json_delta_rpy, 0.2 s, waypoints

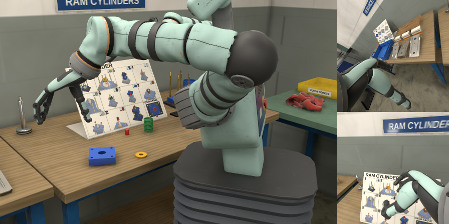R 487 -252 330, 46 54 -71, 76 -65 0, 30, tips 13 10 95, 13 68 94, 5 37 61. L 328 436 308, 0 0 -100, -94 -35 0, 81, tips 13 10 103, 18 -89 104, 3 -90 105. Base. Camera -110 1047 576, 30 -90 -33, -95 -32 1

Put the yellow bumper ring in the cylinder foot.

{"right": {"position": {"x": -30.8, "y": 54.0, "z": 0.5}, "rotation": {"roll": -0.2, "pitch": 0.5, "yaw": 0.2}, "grip": 0.09, "thumb": {"thumb_x": 1.1, "thumb_y": 15.7, "thumb_z": -4.5}, "index": {"index_x": 2.0, "index_y": -15.0, "index_z": -3.0}, "middle": {"middle_x": 0.0, "middle_y": 0.0, "middle_z": -2.6}}, "left": {"position": {"x": 0.3, "y": -0.3, "z": 0.1}, "rotation": {"roll": -0.1, "pitch": 0.1, "yaw": -0.5}}}
